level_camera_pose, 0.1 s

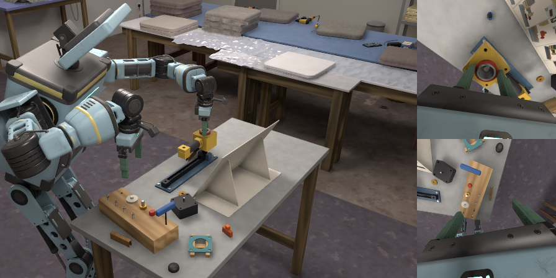R -225 727 1152, 0 100 0, -19 0 -98, 110. L 1 887 1694, 0 100 0, -9 0 -100, 49. Base. Camera 1042, 1 48 88, 100 -2 0
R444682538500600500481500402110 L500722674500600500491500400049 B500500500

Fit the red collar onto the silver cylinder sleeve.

L500722674500600500491500400043
